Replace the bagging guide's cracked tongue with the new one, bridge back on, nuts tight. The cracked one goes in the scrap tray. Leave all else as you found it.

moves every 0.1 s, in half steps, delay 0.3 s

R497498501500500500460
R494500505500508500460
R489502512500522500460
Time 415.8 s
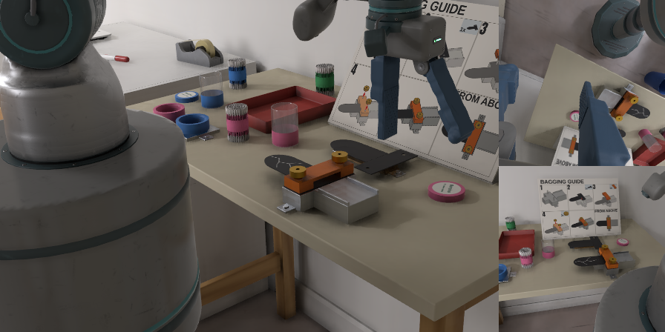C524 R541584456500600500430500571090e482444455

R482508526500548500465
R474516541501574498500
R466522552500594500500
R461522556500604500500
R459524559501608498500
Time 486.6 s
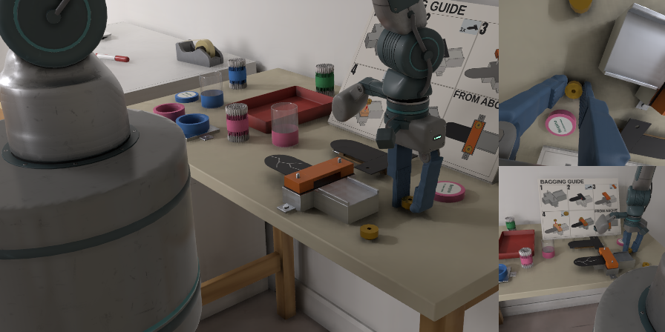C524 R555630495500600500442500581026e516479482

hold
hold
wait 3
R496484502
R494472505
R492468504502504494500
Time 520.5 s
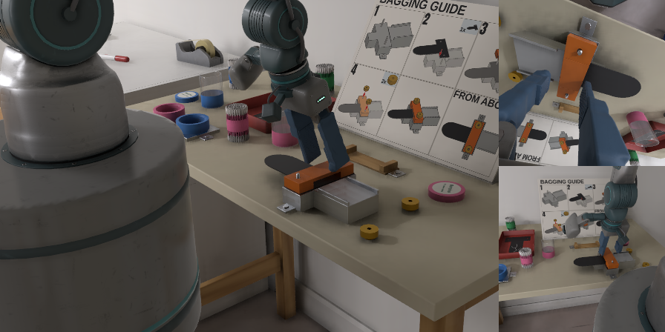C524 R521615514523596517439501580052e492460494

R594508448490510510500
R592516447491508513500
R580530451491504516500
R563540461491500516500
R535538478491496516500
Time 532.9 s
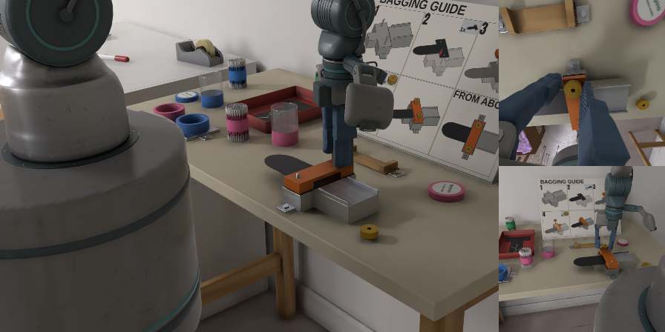C524 R532617512500600500527500404035e499465492

R496498499500526500500
R491498499500552500500
R488498499500582500500
R486498503502604501500
R485498504502614501500
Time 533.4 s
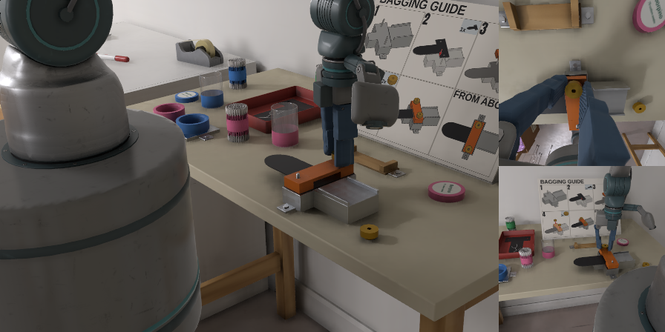C524 R532617512500600500525500403026e499465493

R487498505502616501500
R489498509502618501500
R490498510502618501500
R492498512503618499500
R495498514503618499500
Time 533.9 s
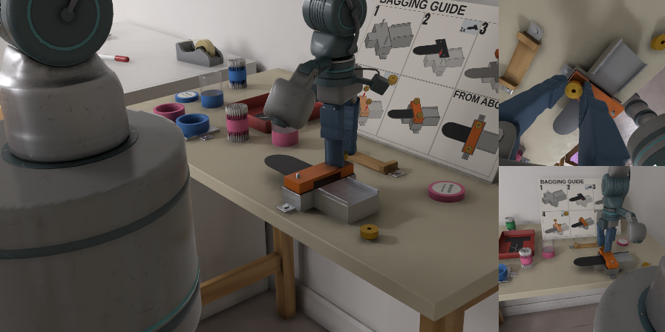C524 R529617513500600499436500423026e498464493

R498498513503616499500
R501498513503616499500
R505498511503616499500
R506498509501618498500
R507498507501618498500
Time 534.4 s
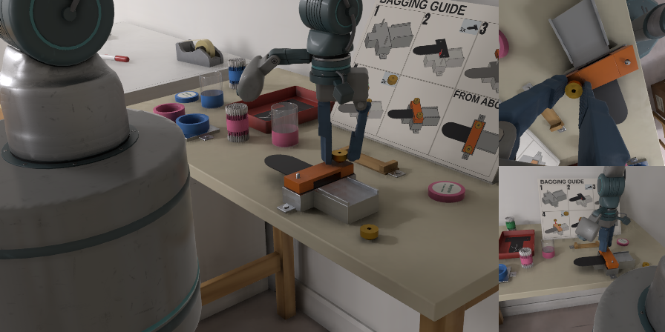C524 R528617516500600499403500524026e497465496

R509498504501616498500
R511498502501616498500
R511498498499618497500
R511498495499618497500
R509498494499616497500
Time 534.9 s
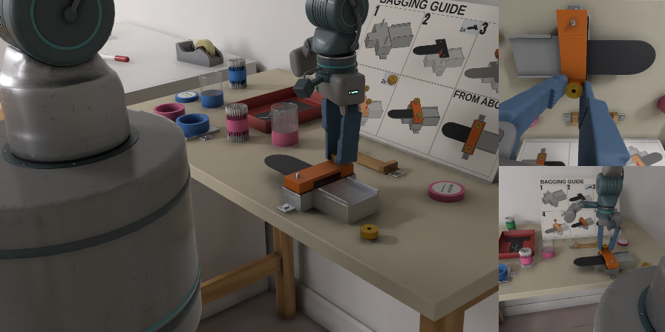C524 R530617518499600500478500597026e497466496

R507498490498616499500
R505498489498618499500
R504498488498618499500
R499498487498616499500
R497498486498616499500
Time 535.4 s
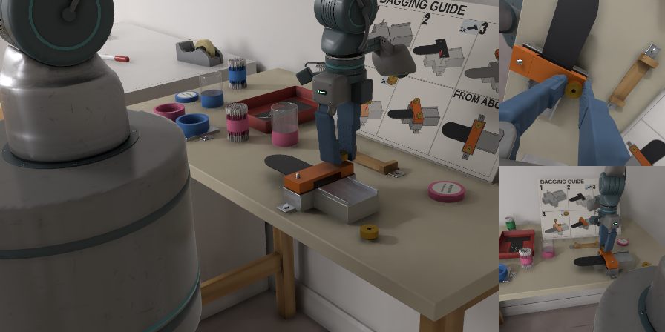C524 R534617517499600501577500563026e499467495

R495498487497612501500
R494498491499592502500
R495498494499566502500
R495498497499536502500
hold
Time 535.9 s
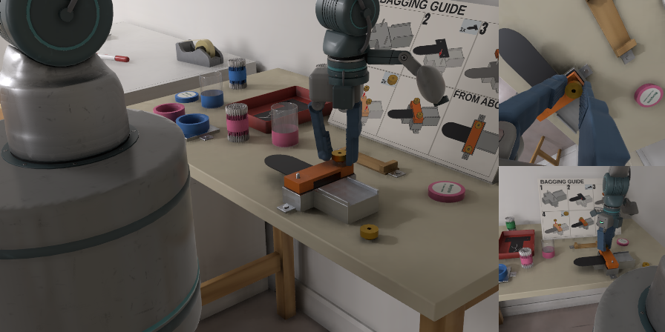C524 R534617514500600501592500460026e500466493

hold
R498498499500500500500
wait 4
R498498499500500500510
R498498499500500500509
hold
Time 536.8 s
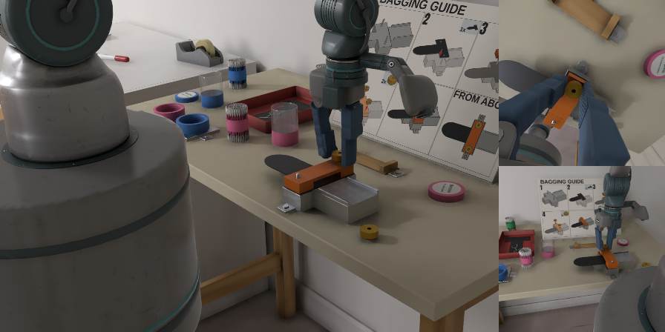C524 R534617513500600500575500434026e500466493

hold
R500496500500488500500
R503496502500464500500
R505496506500434500500
R505498511500404500500
